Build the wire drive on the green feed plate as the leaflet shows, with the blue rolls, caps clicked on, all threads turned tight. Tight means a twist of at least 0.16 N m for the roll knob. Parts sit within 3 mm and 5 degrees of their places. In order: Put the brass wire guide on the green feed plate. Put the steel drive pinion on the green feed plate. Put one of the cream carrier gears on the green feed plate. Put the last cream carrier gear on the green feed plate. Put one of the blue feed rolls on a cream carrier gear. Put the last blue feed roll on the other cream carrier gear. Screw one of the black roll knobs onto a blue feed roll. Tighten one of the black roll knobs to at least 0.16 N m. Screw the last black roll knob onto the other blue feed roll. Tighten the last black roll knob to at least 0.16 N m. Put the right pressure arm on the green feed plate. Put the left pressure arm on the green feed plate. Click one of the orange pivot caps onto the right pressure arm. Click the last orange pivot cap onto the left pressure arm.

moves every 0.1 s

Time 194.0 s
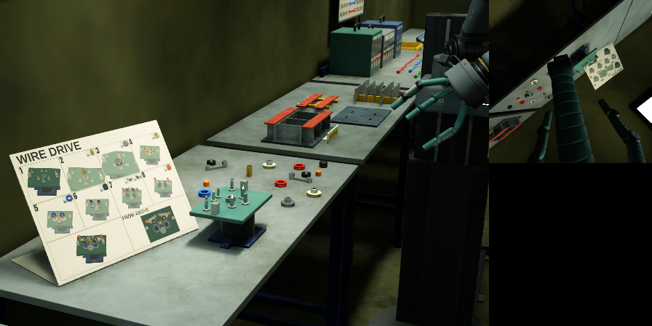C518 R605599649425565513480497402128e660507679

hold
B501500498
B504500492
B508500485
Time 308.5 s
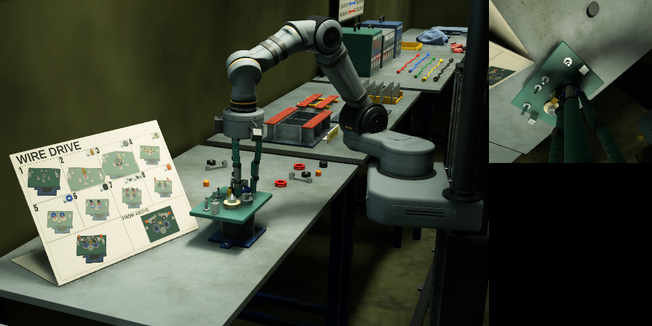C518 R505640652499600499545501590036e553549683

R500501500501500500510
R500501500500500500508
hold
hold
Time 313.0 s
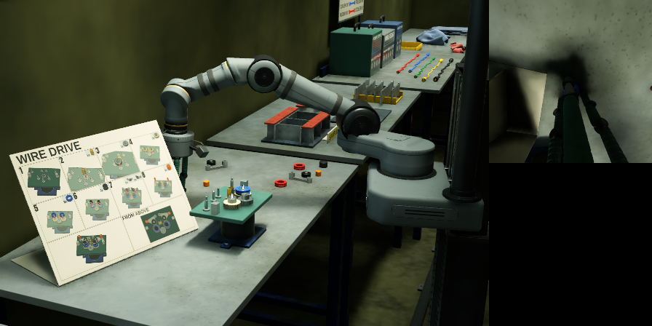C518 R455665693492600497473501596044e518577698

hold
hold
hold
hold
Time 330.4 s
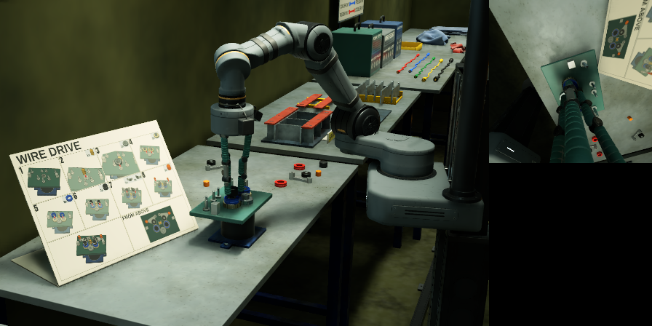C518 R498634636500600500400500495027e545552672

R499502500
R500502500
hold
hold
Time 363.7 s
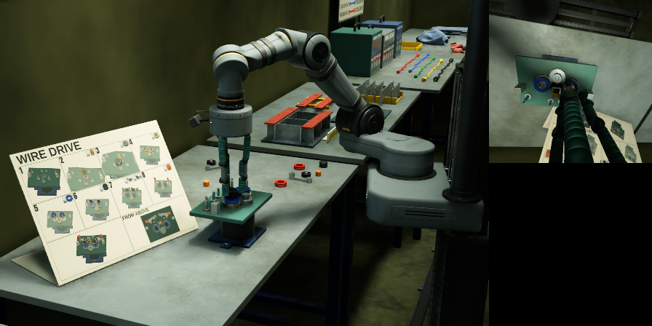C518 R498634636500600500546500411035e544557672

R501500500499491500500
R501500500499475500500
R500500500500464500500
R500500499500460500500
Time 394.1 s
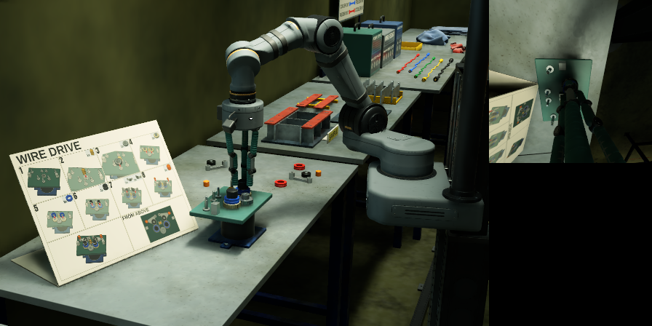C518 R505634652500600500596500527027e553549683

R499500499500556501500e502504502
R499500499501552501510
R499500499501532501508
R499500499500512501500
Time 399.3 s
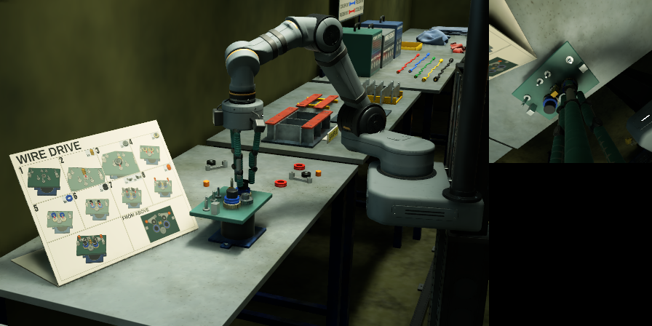C518 R505634652501600500545500589027e553548682

R499500499501556502500e503503501
R499500499501556501500
R499500499500556501500
R499500499500556502500
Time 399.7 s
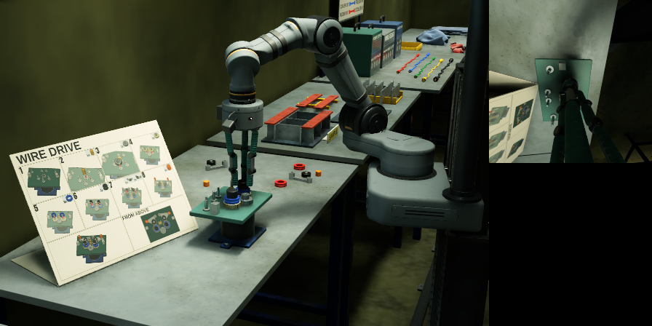C518 R505634652501600500596499527027e553549683

R499500499500555502500
R499500499500551501510
R499500499500533501508
hold
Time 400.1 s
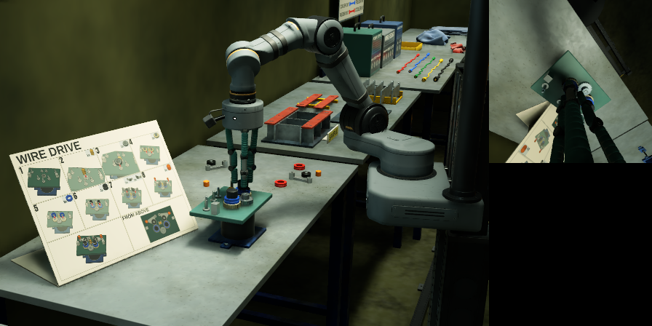C518 R504634652500600500591500459031e553549683

R500500500501502500500
R500500501500496500500
R500500500500477500500
R500500500500456499500e499503500
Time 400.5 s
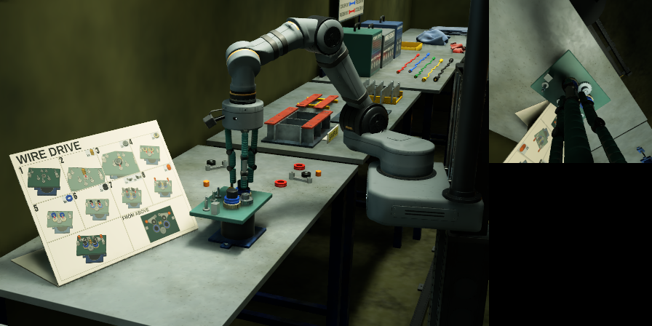C518 R504634652500600500596500471035e554549683

R500500500500446499500
R500500501500444499500
R500500500500444499500
R500500500500444499500
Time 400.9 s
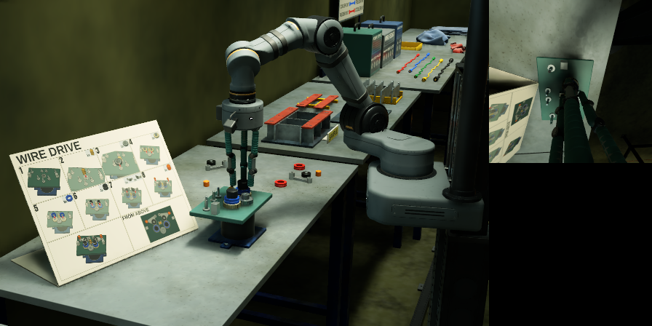C518 R504634652500600500591500540035e553549683

R500500500500444499500
R500500500499444500500
R500500500499444499500
R500500500500444499500
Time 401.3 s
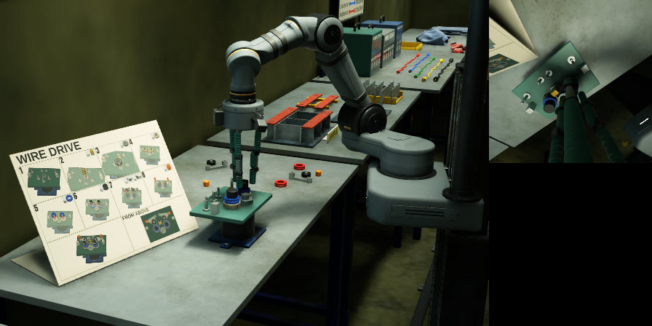C518 R504634652500600500521500598035e553548683

R500500500500444500500
R500500500500445500500
R501499500500445499500
R500500500500444499500e499502500
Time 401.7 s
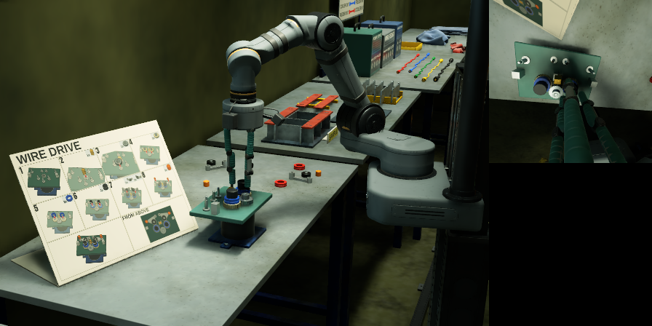C518 R504634652499600500451500587035e553547682

R500501500500444499500
R500500500500445499500
R500499499500444500500
R500500500500444500500
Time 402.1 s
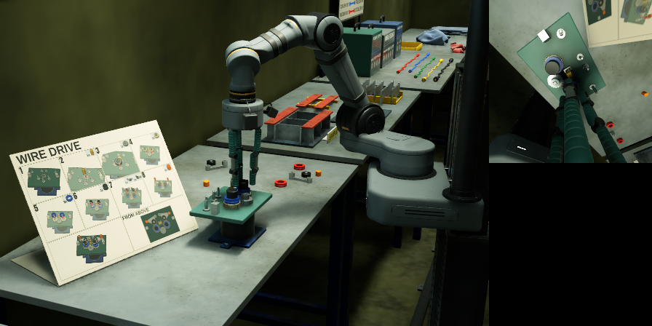C518 R504634652500600500401500512035e553547682

R501500500501444499500
R500500500501444499500
R499500500500444499500
R500500500500448500500
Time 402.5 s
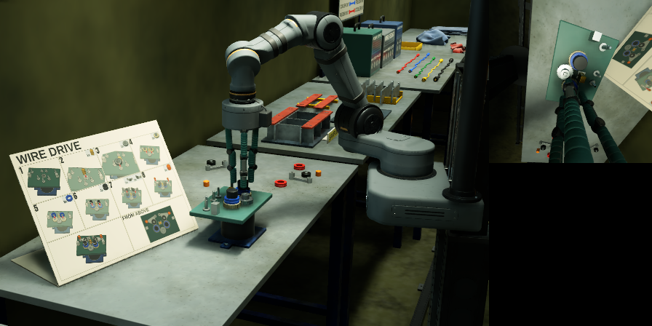C518 R504634652500600500425500434035e553546682

R500500500500468500500
R500500500500489500500
hold
R500500500500500500500
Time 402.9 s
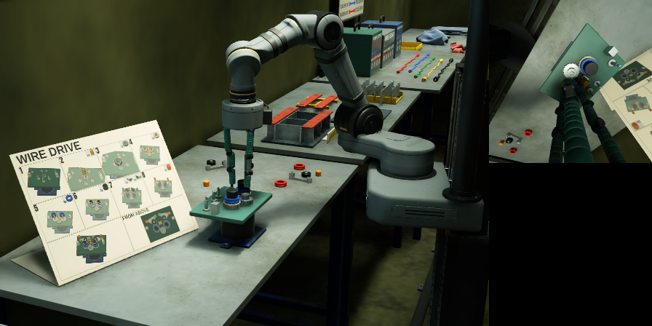C518 R504634652500600500447500415035e553546682

hold
R500500500500504500482
R500500500500523500500
R500500500500544500500e499504501
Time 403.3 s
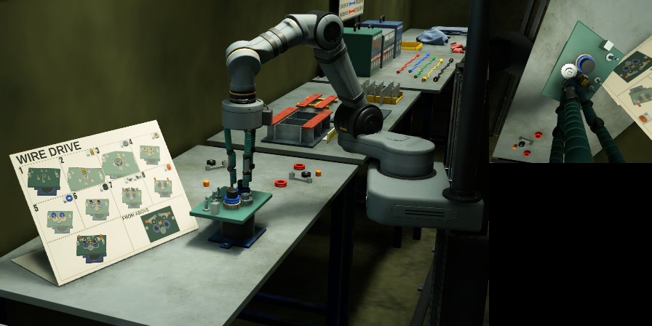C518 R504634652500600500429500430029e553546682

R500500500500554501500
R500500499500556501500
R499500499500556501500
R499500499500556501500
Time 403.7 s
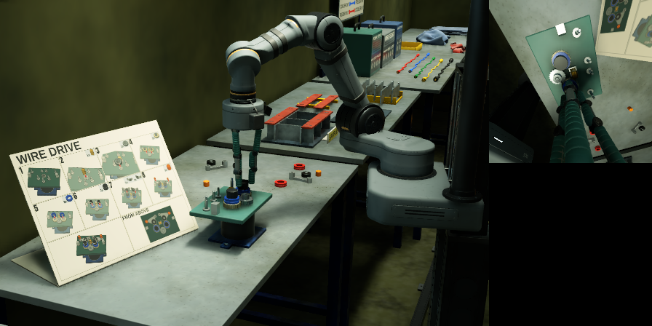C518 R505634652500600500400500505027e553547682

R499500499500556501500
R499500499500556501500
R499500499500556501500
R499500499500555501500e500504501
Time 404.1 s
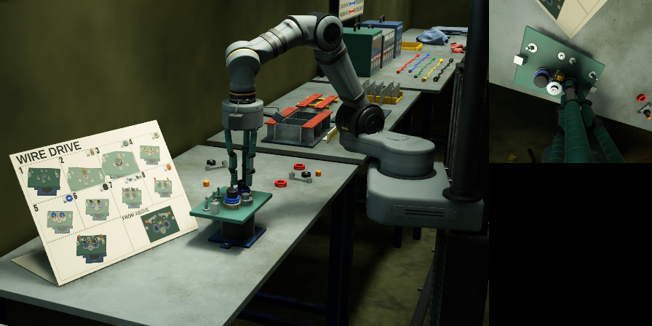C518 R505634652501600500437500578027e553547682

R499500499500555501500
R499500499500556502500
R499500499500556501500
R499500499500556501500
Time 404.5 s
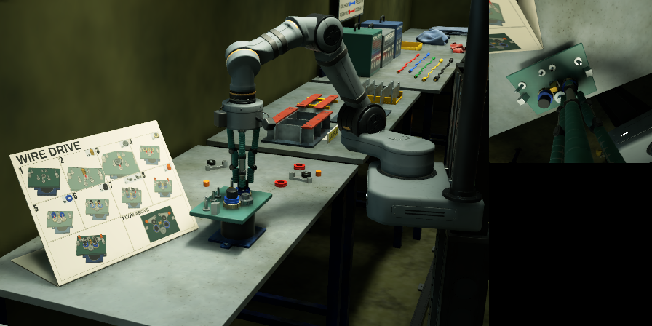C518 R505634652501600500515500599027e553548682

R499500499500556501500
R499500499500556501500
R499500499501556501500e502503501
R499500499501556501500
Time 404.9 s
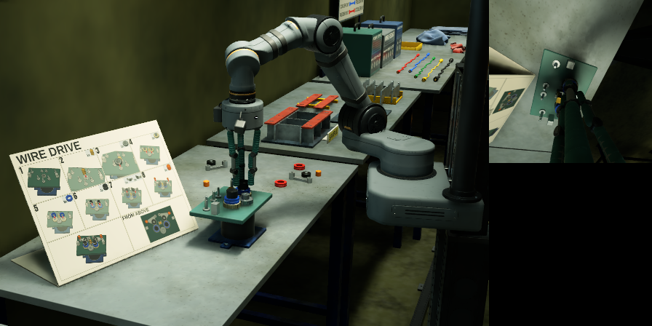C518 R505634652501600500584499555027e553549683

R499500499500555502500
R499500499500555502500
R499500499501556501500
R499500499500552501510
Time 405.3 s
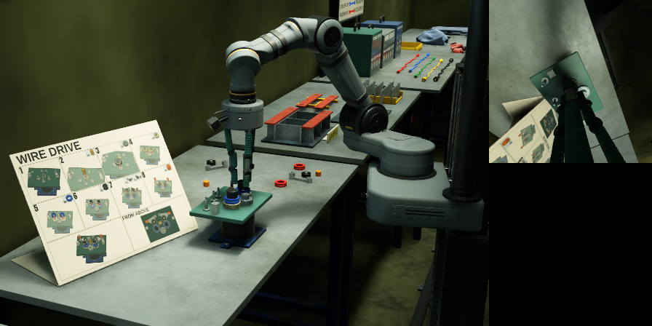C518 R505634652500600500597500476027e553549683

R499500499500533501508
R500500499500512500500
hold
R500500501500496500500
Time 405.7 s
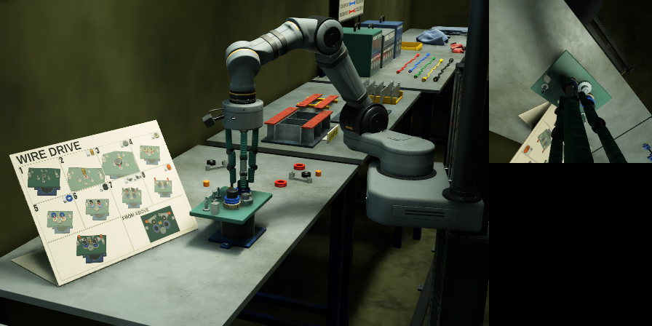C518 R504634651500600500591500458037e553549683

R500500501500477500500
R500500500500456500500e500502500
R500500500500446499500
R500500500500444499500
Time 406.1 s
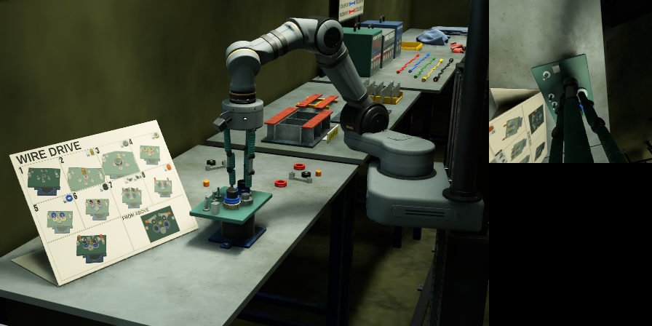C518 R504634652500600500599500510035e553550683

R500500500500444499500
R500500500500444500500
R500500500500444500500
R501500500500444499500
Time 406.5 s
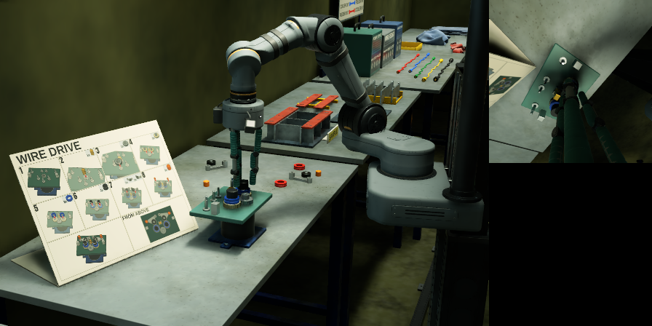C518 R505634652500600500550500587035e553548683

R500500500500444499500
R499500500500444499500
R500500500500445499500
R500500500500445499500
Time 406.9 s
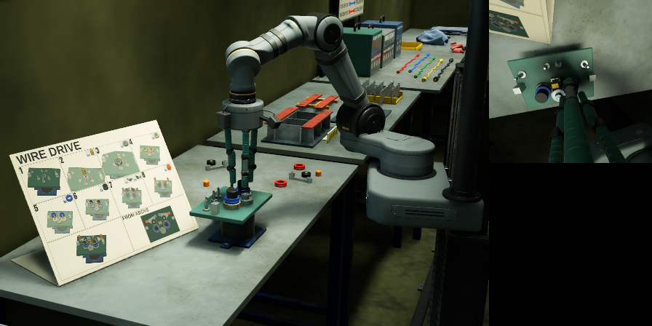C518 R504634652500600500480500598035e553547682

R500500500500444499500
R500500500500444499500e501502501
R501500500500444499500
R501500500500444499500
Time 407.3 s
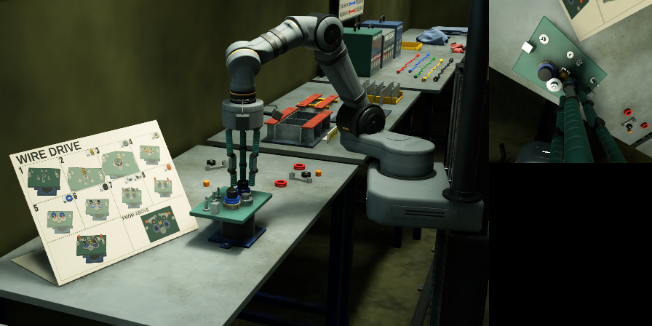C518 R505634652500600500409500541035e553548682

R499500500500445500500
R499500500500445500500
R501500500500444499500
R500500500500444499500
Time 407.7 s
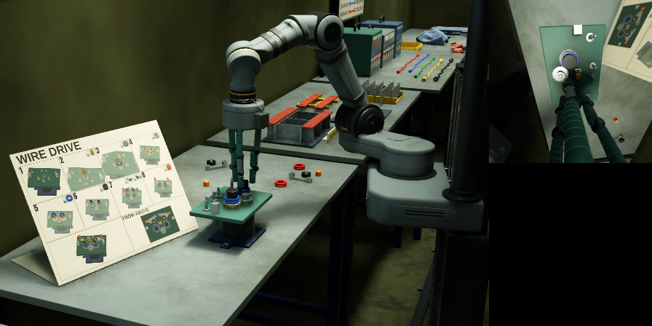C518 R505634652500600500408500460035e553547682

R500500500500444499500
R500500500500444499500
R500500500500445500500
R500500500500448500500
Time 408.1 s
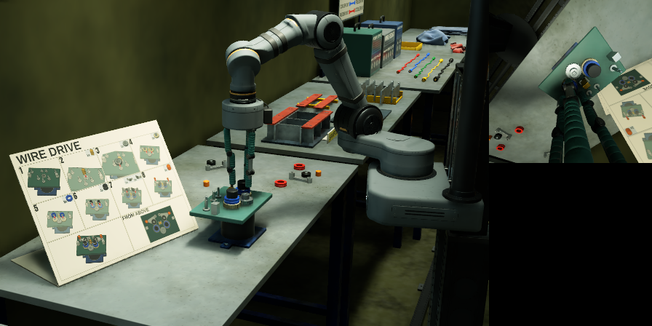C518 R504634652500600500458500409035e553546682

R500500500500467500500
hold
hold
hold
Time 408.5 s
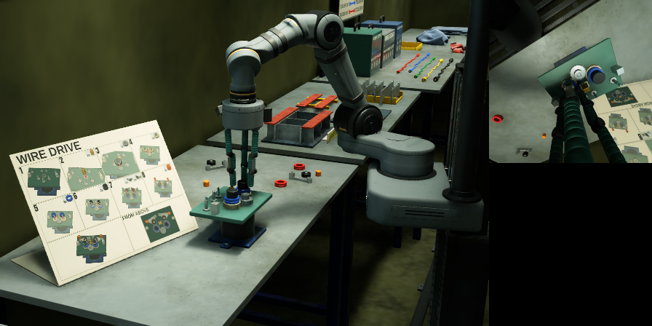C518 R504634652500600500486500401035e553546682

R500500500500523500482
R500500500500545500500e500504502
R500500500500554500500
R500500500500555501500
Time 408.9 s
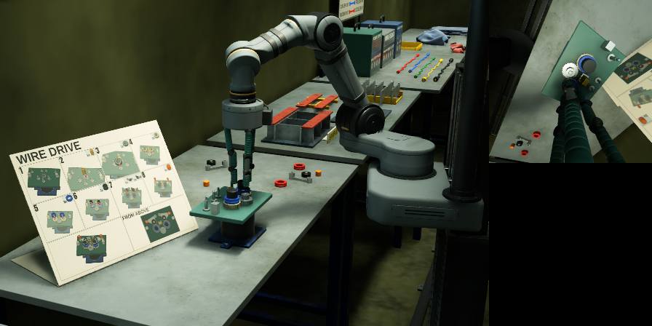C518 R505634652500600500430500429027e553547682

R499500499500555501500
R499500499500555501500
R499500499500554501500
R499500499500554501500
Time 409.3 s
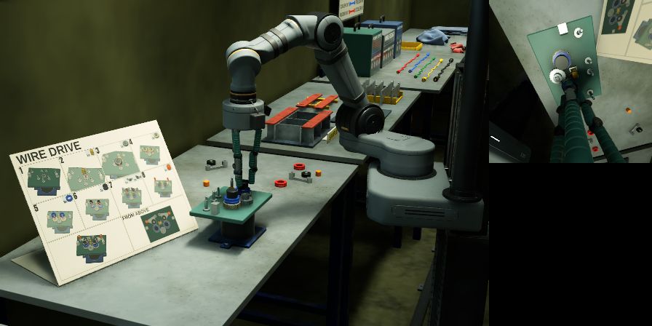C518 R505634652500600501400500502027e553547682

R499500499500555501500
R499500499500555501500
R499500499500554501500e502502502
R499500499500555501500
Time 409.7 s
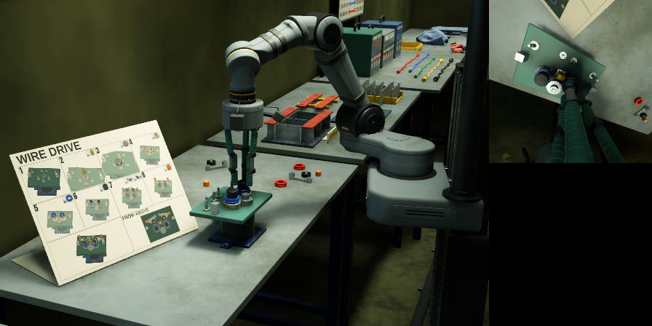C518 R505634652500600500433500574027e553547682

R499500499500555501500
R499500499500554502500
R499500499500554502500
R499500499500555501500
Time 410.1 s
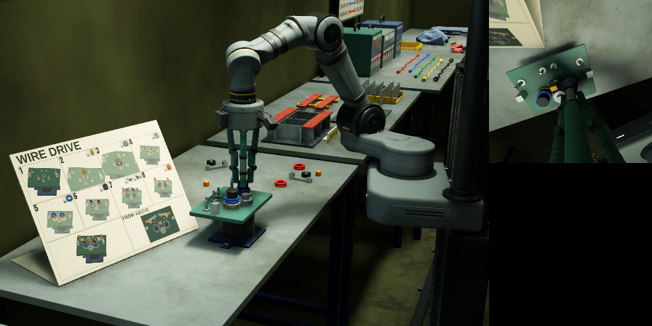C518 R505634652500600500498500600027e553548682

R499500499500555501500e502504502
R499500499500555502500
R499500499500555502500
R499500499500554501500
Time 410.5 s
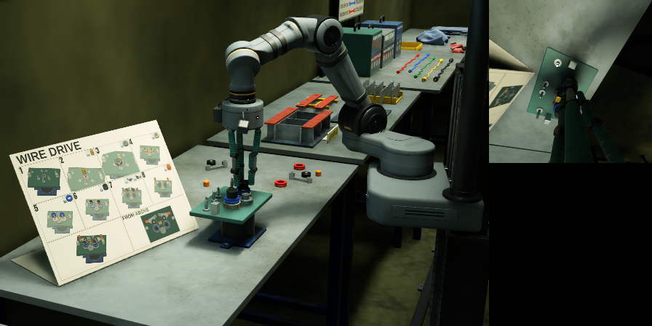C518 R505634652501600500579499562027e553549683

R499500499500554501500
R499500499501553502500
R499500499501546502500
R499500499501538501500
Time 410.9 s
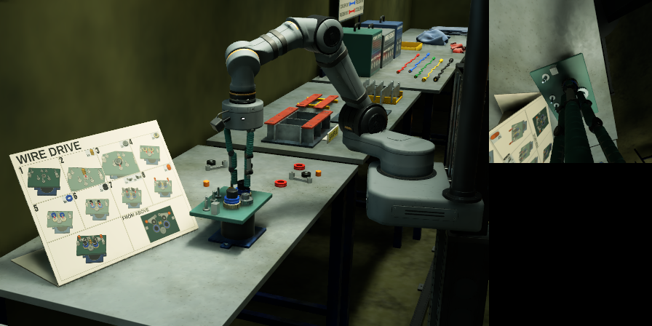C518 R505634652500600500600500494027e553549683

R499500499500534501500
R499500499501533501500e501504500
R499500499501533501500
R499500499500534501500
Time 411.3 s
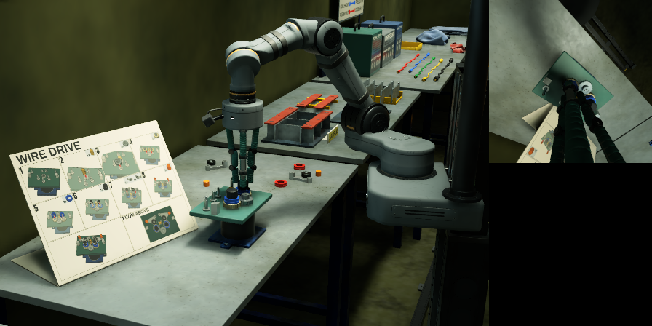C518 R505634652500600500585500447027e553550683

R499500499500534501500
R499500499501533501500
R499500499501533501500
R499500499500531501500
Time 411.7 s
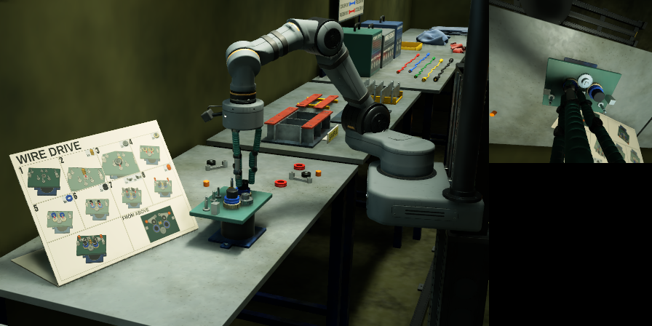C518 R505634652500600500550500413027e553550683

R499500499500520500500
R499500499500508500500
hold
hold
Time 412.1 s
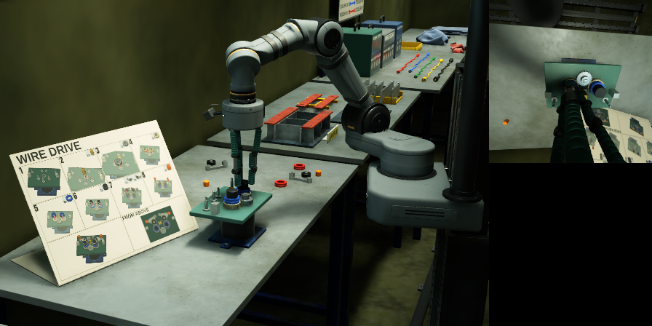C518 R505634652500600500539500408027e553551683

R499500499500501500510
R499500499500501500508
hold
hold
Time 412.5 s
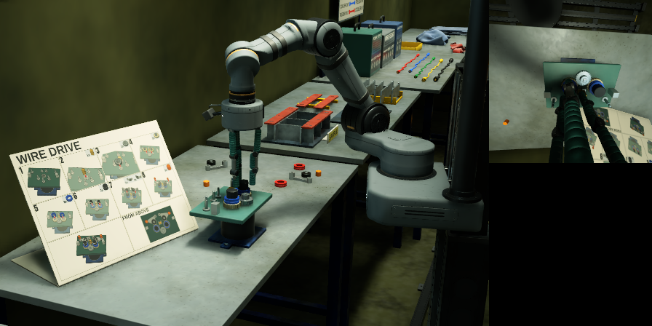C518 R504634651500600500538500408035e553551683

R501500501500497500500
R500500501500482500500
R500500500500465500500
R500500500500458500500
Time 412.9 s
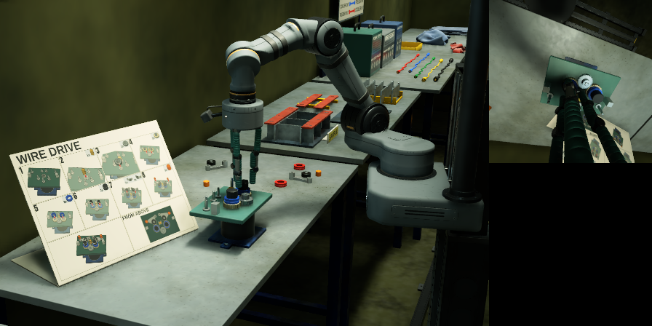C518 R504634652500600500567501426035e553550683

R500501500500457499500
R500500500500457499500
R500500500500459500500
R500500500500475500500
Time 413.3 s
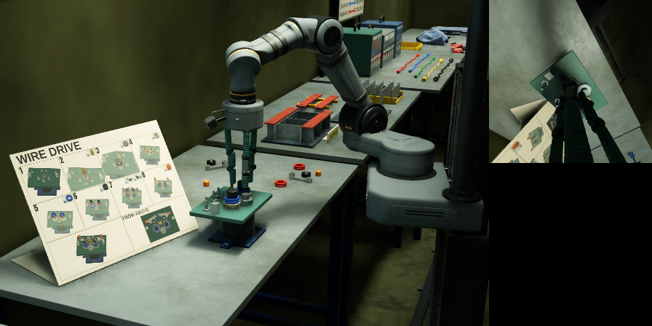C518 R504635652500600501597501477035e553549683

R500500500500491500500
hold
hold
R500500500500513500482
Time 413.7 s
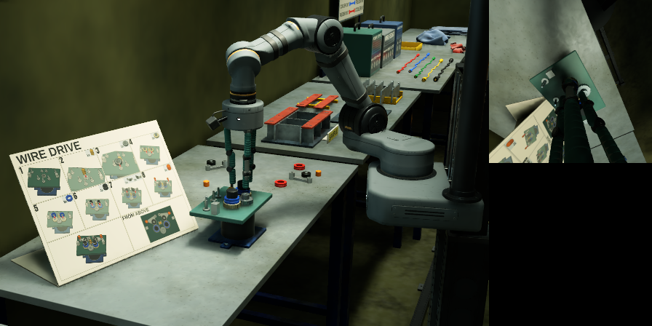C518 R504635652500600500598500478035e553549683

R500500500500526500500e500505501
R500500501500531500500
R500500499500531501500
R499500499500532501500
